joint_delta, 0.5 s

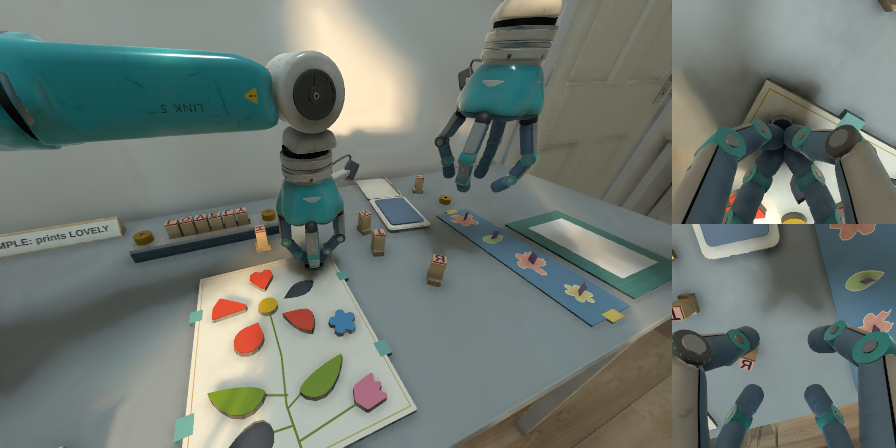R joints 68 62 -64 110 -94 89 26, 435 -253 135, 1 0 -100, -81 -59 -1, 47, tips 0 -30 124, 30 0 123, 0 30 124, -30 0 123. L joints 70 8 -69 71 -114 87 -21, 441 -33 24, 0 -1 -100, -7 -100 1, 5, tips 0 9 123, 9 0 123, 0 -9 122, -9 0 122. Torso joints 447. Base. Head -10 33. Camera 163 -16 260, 82 -15 -55, -18 -98 0

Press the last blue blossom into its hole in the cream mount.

R501500500501500501501501t500500500i500500500m500500500r500500500 L509511512525509521551560t500533499i536500499m500465499r465500499
